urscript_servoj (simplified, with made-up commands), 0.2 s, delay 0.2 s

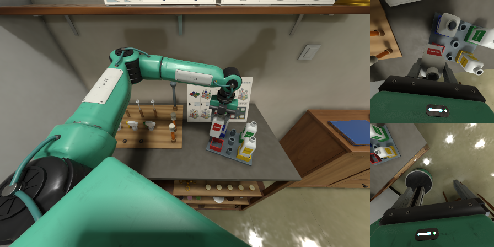R joints -9 129 26 112 131 -87 33, 452 -367 1293, 0 0 -100, 0 -100 0, 110. L joints 100 31 -100 100 -83 84 -103, 582 106 1066, 0 1 -100, 17 -99 -1, 53. Torso joints 695. Base. Head 29 46. Camera 126 38 1488, 61 34 -72, 49 -87 0
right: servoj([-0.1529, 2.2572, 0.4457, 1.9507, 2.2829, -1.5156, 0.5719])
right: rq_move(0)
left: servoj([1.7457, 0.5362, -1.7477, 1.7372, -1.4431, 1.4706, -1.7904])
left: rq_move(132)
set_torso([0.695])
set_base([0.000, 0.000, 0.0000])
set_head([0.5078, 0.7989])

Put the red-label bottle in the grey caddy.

left: servoj([1.7058, 0.4893, -1.7558, 1.7442, -1.4800, 1.4363, -1.7995])
left: rq_move(155)
set_base([0.000, 0.000, -0.0004])
